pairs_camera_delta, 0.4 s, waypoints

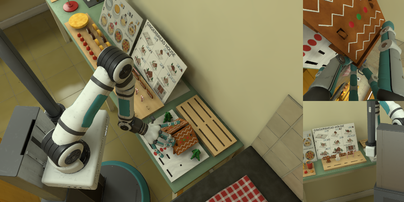R 99 203 1307, 86 43 27, 22 17 -96, 4, tips 0 -10 146, 100 -32 140, 6 8 147, -6 9 147, -89 -29 145. Base. Camera 1370, -6 -50 -86

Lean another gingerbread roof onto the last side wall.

position x=-2 y=-2 z=+8 rotation rx=-0.6 ry=-0.4 rz=+0.3 grip=-4 thumb thumb_x=+1 thumb_y=+12 thumb_z=-7 index index_x=+0 index_y=+0 index_z=+0 middle middle_x=-9 middle_y=-9 middle_z=-8 ring ring_x=+9 ring_y=-12 ring_z=-9 little little_x=+0 little_y=+0 little_z=+0 | base forward=+0 left=+0 turn_left=+0.0
